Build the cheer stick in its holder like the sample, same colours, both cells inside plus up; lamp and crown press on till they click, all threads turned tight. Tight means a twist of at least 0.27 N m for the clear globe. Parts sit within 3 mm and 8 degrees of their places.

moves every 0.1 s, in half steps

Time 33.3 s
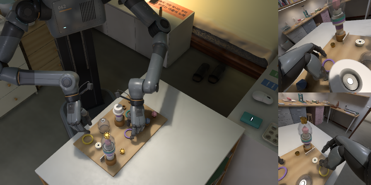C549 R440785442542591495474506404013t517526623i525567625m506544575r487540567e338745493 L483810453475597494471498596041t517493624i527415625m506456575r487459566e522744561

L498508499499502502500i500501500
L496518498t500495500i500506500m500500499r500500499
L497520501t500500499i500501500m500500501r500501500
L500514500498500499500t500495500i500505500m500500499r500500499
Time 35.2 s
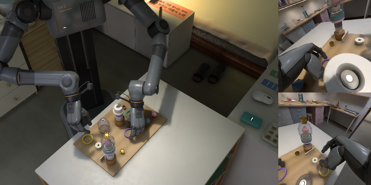C549 R440785442542591495474506404013t517526623i525567625m506544575r487540567e338745493 L482813453474596494472498596034t517491624i526425625m506456575r487459567e521745561

Lt500495500i500503499r500500497
Lm500500497
L502500501m500500497r500500497
L502492501
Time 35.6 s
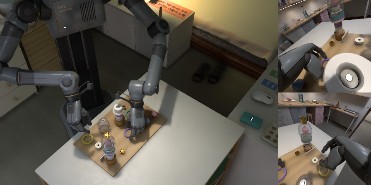C549 R440785442542591495474506404013t517526623i525567625m506544575r487540567e338745493 L483813453474596494472498596033t517490624i526425625m506456571r487459563e521745561

L503470497500496500500
L507446494500492500500e512488503
L513418490500486500500t500497500i500503500m500500499e515480500
L515400489500480500500t500497500i500503500e518472494
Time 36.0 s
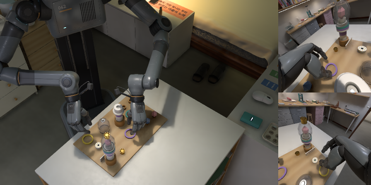C549 R440785442542591495474507404013t517526623i525567625m506544575r487540567e338745493 L484802452474596493466498594027t517486624i526428624m506456570r487459562e524743561

L515410491500482500500t500495500i500502501m500500505r500500505
L505456498500490500500t500495500i500503501
Lt500495500i500504500
Lt499495500i499506500r500500501
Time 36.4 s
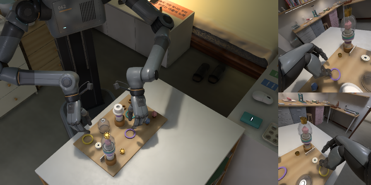C549 R440785442542591495474506404013t517526623i525567625m506544575r487540567e338745493 L486791451475596490458499591019t517480624i525433625m506456574r487459567e526739561

L500500500t499495500i499506500
Lt500495500i500505500
Lt500495500i499506500
Lt500495500i499506500
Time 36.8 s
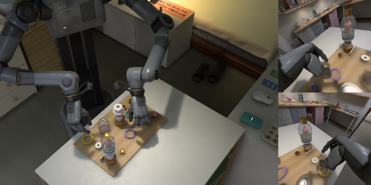C549 R440784442542591495474506404013t517526623i525567625m506544575r487540567e338745492 L486791451475596490458498591010t517474624i525440625m506456575r487460567e526739561

Lt500495500i499506500
Lt500494500i499506500
Lt500494500i499506500
Lt500494500i499505500
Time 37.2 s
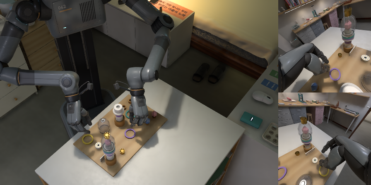C549 R440785442542591495474506404013t517526623i525567625m506544575r487540567e338745493 L486791451475596490458498591000t517468624i524447626m506456575r487460567e526739561

Li500501500
L507502499500502500500t500503499i501490499
L517506496500504500500t500510500i502482500
L509528499500508500500t500516500i502479499
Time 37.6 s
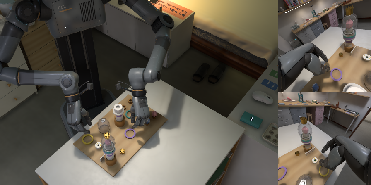C549 R440785442542591495474506404013t517526623i525567625m506544575r487540567e338745493 L488792450475596491460499592008t517471624i525437625m506456575r487460567e526739561

L489554506500512500500t500518500i502480500
L478564512500514500500t500519500i502481500
L478556512500512500500
L485544509500508500500
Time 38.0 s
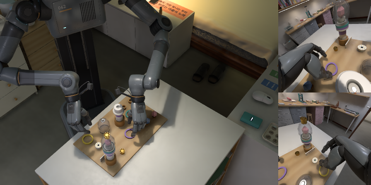C549 R440785442542591495474506404013t517526623i525567625m506544575r487540567e338745493 L484804453474596493469498595039t517491624i527416625m506456575r487460567e524742562

L491532507500506500500
L496524505500504500500
L497518501
L500512500
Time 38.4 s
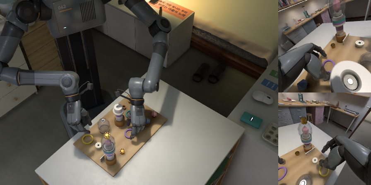C549 R440785442542591495474506404013t517526623i525567625m506544575r487540567e338745493 L483809453474596494471498596041t517493624i527415625m506456575r487460567e523744561

L500508500
L500506500
hold
hold
hold
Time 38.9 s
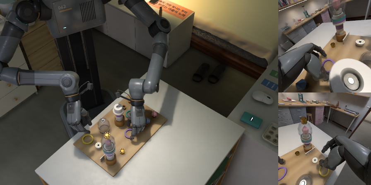C549 R440785442542591495474506404013t517526623i525567625m506544575r487540567e338745493 L483810453474596494471498596041t517493624i527415625m506456575r487460567e522744561

L500508500t500501500i500501500
L498516499t501497500i500504500m500500499r500500499
L498516499t500499500i500501500m500500501r500501500
L500512500500502500500t500498500i500503500m500500499r500500499
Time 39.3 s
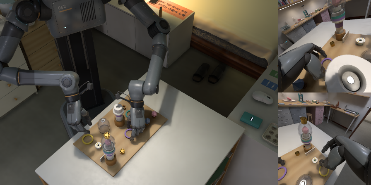C549 R440785442542591495474506404013t517526623i525567625m506544575r487540567e338745493 L483813453474596494471498596039t517492624i527417625m506456575r487460567e522745561

Li500499500m500500501r500500501
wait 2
L502504501
L502504501503500499500t500499500i500503500
Lt500497500i500505500
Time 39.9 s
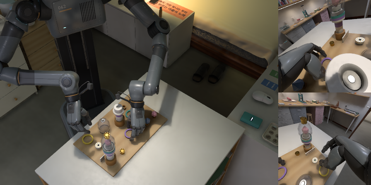C549 R440784442542591495474506404013t517526623i525567625m506544575r487540567e338745493 L483813453474596494472498596039t517491624i527416625m506456575r487460567e521745561

Lt499497500
Li499505500
Lt499497500i499505500
Lt500497500i500505500
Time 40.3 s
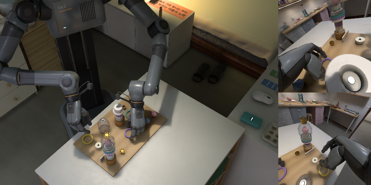C549 R439784442542591495474506404013t517526623i525567625m506544575r487540567e338745493 L483813453474596496472497596035t517490624i526422625m506456575r487460567e521745560

Lt500501500i500505500
Lt500499500i500501500r500500499
Lt500496500i500503500m500500498r500500498
Lm500500497r500500497
Lt500495500i500504500r500500497
Li500504499m500500497r500500497
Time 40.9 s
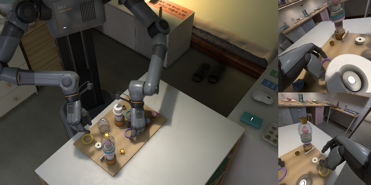C549 R439784442542591495474506404013t517526623i525567625m506544575r487540567e338745493 L483813453474596495472497596033t517490624i526424625m506456573r487460564e521745560

hold
hold
L500500500e497506503
L500494500
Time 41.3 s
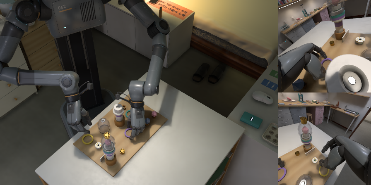C549 R440785442542591495474506404013t517526623i525567625m506544575r487540567e338745493 L483813453474596496472497596033t517490624i526425625m506456571r487460563e521745561

L503486499
L503476497t500495500i500504500m500500499r500499499
L503468497500496500500
L505458498500492500500
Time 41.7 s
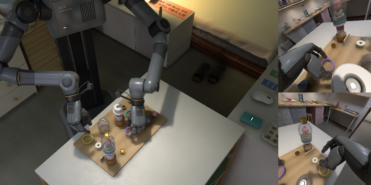C549 R440785442542591495474506404013t517526623i525567625m506544575r487540567e338745492 L484808453474597495470497595033t516489624i526424625m506456570r487459562e522744561

L511432494498486499500
L515402489498480499500
L517386490498476499500e518468494
L509390499500474500500
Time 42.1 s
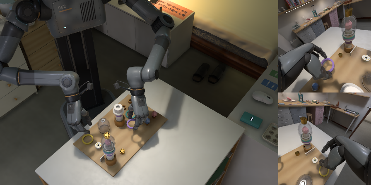C549 R440784442542591495474506404013t517526623i525567625m506544575r487540567e338745493 L487790451476597491458498591033t516489624i526424625m506456570r487459562e526738561

L486406524500472500500
L459430552500472500500
L441466569500476500500
L435496573502480501500
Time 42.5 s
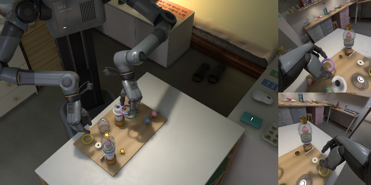C549 R440785442542591495474507404013t517526623i525567625m506544575r487540567e338745493 L479775462478596485439499579033t516489624i526424625m506456570r487459562e529735562

L445510562502486501500e493522508
L458514545502490501500
L473518530502494501500
L485516515
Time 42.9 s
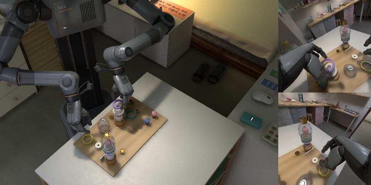C549 R440785442542591495474507404013t517526623i525567625m506544575r487540567e338745492 L471777470479596484434498575033t516489624i526424625m506456570r487459562e528739563

L493514508
L497512503
Lt502496500
hold
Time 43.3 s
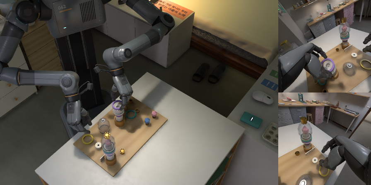C549 R440785442542591495474506404013t517526623i525567625m506544575r487540567e338745492 L471780471479596484434498575033t517489624i526424625m506456570r487459562e527740564

hold
L501502498503500499500
L502504494504498500500
L502504494504498500500
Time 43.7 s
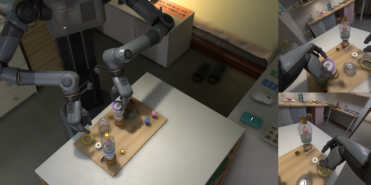C549 R440784442542591495474506404013t517526623i525567625m506544575r487540567e338745492 L471780471479597486433496574033t518489624i526424625m506456570r487459562e527740563

L502504496503500499500
L500506500
L500508500
L500510500
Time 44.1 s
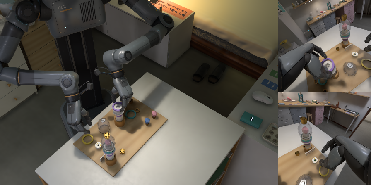C549 R440785442542591495474506404013t517526623i525567625m506544575r487540567e338745492 L471781470480597487434496575033t518489624i526424625m506456570r487459562e526740562

L500512500
L499512502
L499510502
L500510500
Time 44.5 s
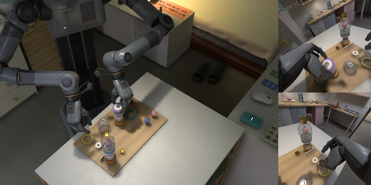C549 R440785442542591495474506404013t517526623i525567625m506544575r487540567e338745492 L471784471480597487433496575033t518489624i526424625m506456570r487459562e526741563

L500512500
L500512500
L500512500t500496499
L500510500
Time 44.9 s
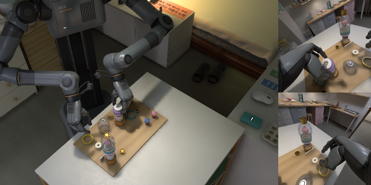C549 R440785442542591495474506404013t517526623i525567625m506544575r487540567e338745492 L471786470480597487434496575033t518489624i526424625m506456570r487459562e526741563

L500506500
L500504500
hold
hold
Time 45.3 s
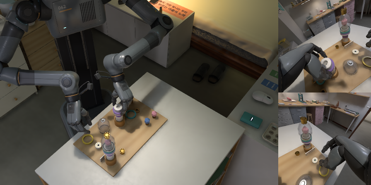C549 R440785442542591495474506404013t517526623i525567625m506544575r487540567e338745492 L471787470480597487433496575033t517489623i526424625m506456570r487459562e526742563

hold
Lt500498500i500502500
Lt500501500i500501500
Li500499500
Lt500502500i500498500
Lt500502500i500497500
Lt500503500i500497500
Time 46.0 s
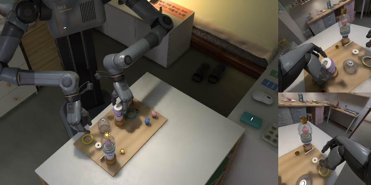C549 R440785442542591495474506404013t517526623i525567625m506544575r487540567e338745492 L471788470480597487433496575037t517492623i526422625m506456570r487459562e526742563

Lt500507500i501490500m500500502r500500502
Lt500504500m500500503r500501503
Lt500501500m500500504r500501504
Lm500500503
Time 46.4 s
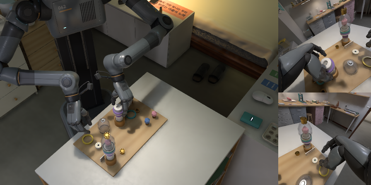C549 R440785442542591495474506404013t517526623i525567625m506544575r487540567e338745492 L471788470480597487433496575045t517496623i527413625m506456573r487460565e526742563

R503512497t500494501i501505500 L500490500m500500502r500500502
R513534490t500492501i501507500 L500472500
R522556483499498497500t500493500 L516466509500506500500t500498501e515488515
R528574479500498496500 L543472526500516500500t500495501i500503500m500500499r500500499
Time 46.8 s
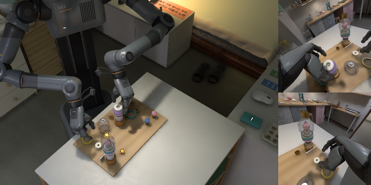C549 R443793439543590495475507403023t517519624i526574625m506544575r487540567e341747493 L473782472479597487436496577044t517494624i527413625m506456574r487460566e527740564

R527574481500498496500 L573498543499526502500t500498500i500501500m500500501r500500501
R522560488499498497500 L590530554499536502500t500499500i500501500m500500501r500501500
R514540493499498497500e514510502 L571564549497542501500t500499500i500502500m500500498r500500498
R506528496e508504501 L530592532497542501500t500501500i500501500m500500499r500499500
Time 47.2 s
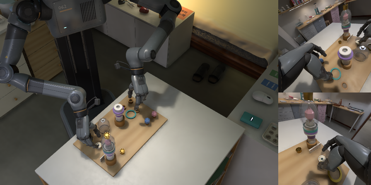C549 R447804437545589496476507403024t517518623i526574625m506544575r487540567e346752494 L488788481476597491455497589041t517492624i527414625m506456575r487460566e537732583

R500520496e506504502 L494598515499534502500t500498500i500503500m500500498r500499499
R497516497e503504503 L480582502500526500500t500501500i500499500m500500502r500500502
R498510499e502502501 L478558500498516499500
L487540501497510501500
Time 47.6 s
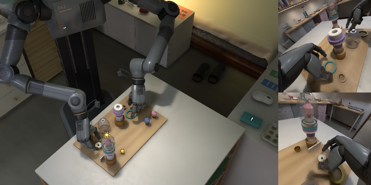C549 R447808436545589496476507403024t517518623i526574625m506544575r487540567e347752494 L484807482475597495475498597041t517492624i527415625m506456575r487460567e535737584

L495526502
L500516500
L500508500
L500504500
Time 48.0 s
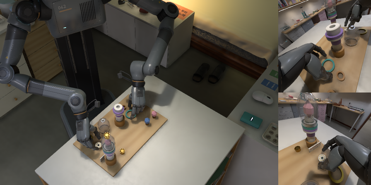C549 R447808436545589495476507403024t517518623i526574625m506544575r487540567e347752494 L484810482474596495476499597041t517493624i527414625m506456575r487460567e534738584

hold
hold
hold
L501508498503500499500t500501500
L502516496t500498500i500503500m500500498r500500498
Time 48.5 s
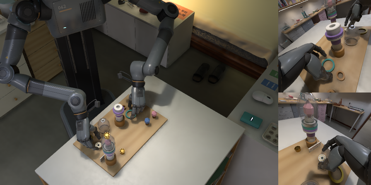C549 R447807436545589495476507403024t517518623i526574625m506544575r487540567e347752494 L484811482474596496476498597041t517493624i527414625m506456575r487460567e534739584

L501516498502502501500t500500499i500501500m500500499r500500499
L500512500t500499500i500501500
L500506500500500500500t500498500i500503500m500500498r500500499
Lt500499501i500501500m500500501r500500501
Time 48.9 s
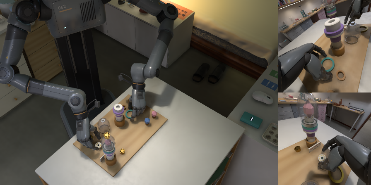C549 R447807436545589495476507403024t517518623i526574625m506544575r487540567e347752494 L484813482474596497477497597040t517492623i527416625m506456574r487460566e533739583

Lt500497500i500503500m500500499r500500499
Lt500497500m500500498r500500498
Lt500500499m500500501r500500501
Lt500497500i500504500
Lt500497500
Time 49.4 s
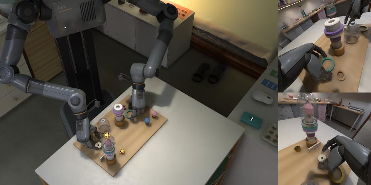C549 R447808436545589495476507403024t517518623i526574625m506544575r487540567e347752494 L484813482474596496476497597036t517490623i527419625m506456574r487460566e533739583

Lt500496500i500505500
Lt500496500i500505500
Li500502500
Lt500498500i500503499r500500499
Li500504499m500500497r500500497
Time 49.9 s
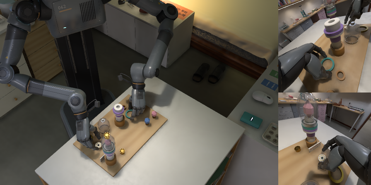C549 R447807436545589495476507403024t517518623i526574625m506544575r487540567e347752494 L484813482474596496476497597032t517487624i526422625m506456575r487460566e533739583

Lt500497500i500505500
Lm500500497r500500497
Li500504500m500500497
L500496500
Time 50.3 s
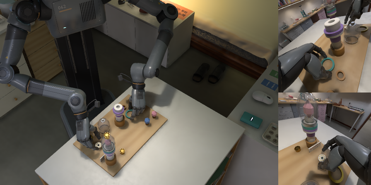C549 R447807436545589495476507403024t517518623i526574625m506544575r487540567e347752494 L484813482474596496476497597032t517487624i526422625m506456570r487460563e533739583

L501486503
L505458504500494500500r500499499e507490514
L507430509498486499500t500496500i500504500
L512404513498478499500t500496500i500504500
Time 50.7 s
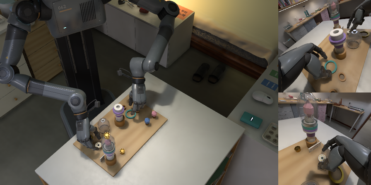C549 R447808436545589495476507403024t517518623i526574625m506544575r487540567e347752494 L486802483475597494470498595026t517484624i526427625m506456570r487459562e535737586

L513390516500474500500t500499500i500502500m500500505r500501505
L507426509500482500500t500496500i500505500
L501474503500492500500t500495500i500505500
Li500505500r500500501
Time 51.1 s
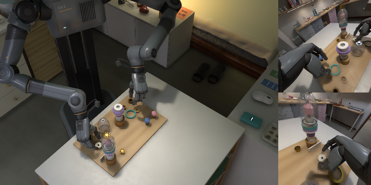C549 R447807436545589495476507403024t517518623i526574625m506544575r487540567e347752494 L487790485476597491459498591019t517479624i525432625m506456574r487460567e537732588

Lt500495500i500505500
Lt500495500i500505500
Lt500495500i500505500
Lt500495500i500506500
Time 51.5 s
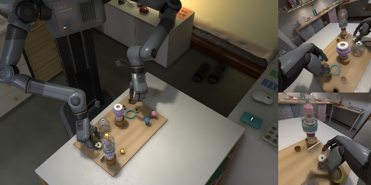C549 R447807436545589495476507403024t517518623i526574625m506544575r487540567e347752494 L487790485475597491459498591011t517474624i525437625m506456575r487460567e537732588

Lt500495500i500506500
Lt500495500i500506500
Lt499495500i499506500
Lt499495500i499506500
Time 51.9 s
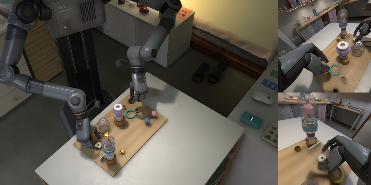C549 R447807436545589495476507403024t517518623i526574625m506544575r487540567e347752494 L487790485475597491459498591001t517468624i524445625m506456575r487460567e537732588

Lt500495500i500506500
L500506500500502500500t500502500i501493499
L497520497500506500500t500509500i501486500
L493536495500514500500t500515500i502480500
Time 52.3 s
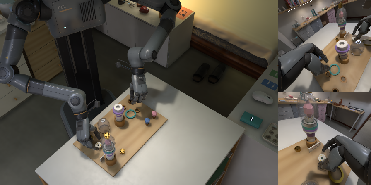C549 R447807436545589495476507403024t517518623i526574625m506544575r487540567e347752494 L487793485475597492462498593007t517471624i525439625m506456575r487460567e537732588

L490550492500522500500t500517500i502480500
L491554490500524500500t500518500i502481500
L492550493499522502500t500515500i501485500
L494542493499518502500
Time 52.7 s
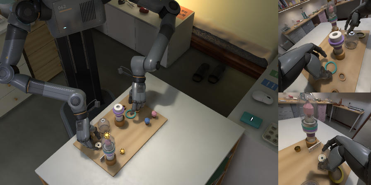C549 R447808436545589495476507403024t517518623i526574625m506544575r487540567e347752494 L485804483474596496479498598038t517491624i527416625m506456575r487460567e536735585

L495532496500514500500
L496524498498510499500
L498518499
L500514500500502500500
